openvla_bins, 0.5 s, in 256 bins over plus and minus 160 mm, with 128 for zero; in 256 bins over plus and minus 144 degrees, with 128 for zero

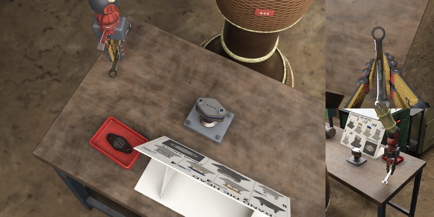R -147 -175 1476, 4 42 91, -98 -16 11, 17. Camera 1356, -2 -42 -91

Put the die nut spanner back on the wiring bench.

130 148 171 128 129 131 0
